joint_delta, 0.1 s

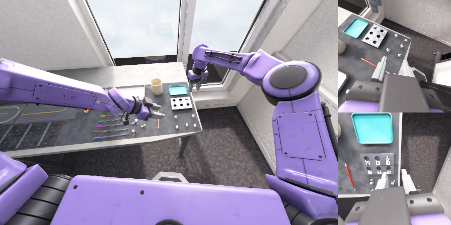R joints 114 8 43 59 -21 -84 37, 628 -113 133, 0 0 -100, 34 -94 0, 38. L joints 156 31 19 137 -138 8 71, 418 70 172, 30 -64 -71, -90 -43 0, 42. Torso joints 738. Camera 121 5 619, 55 4 -83, 6 -100 0

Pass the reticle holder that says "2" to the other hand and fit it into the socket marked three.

done
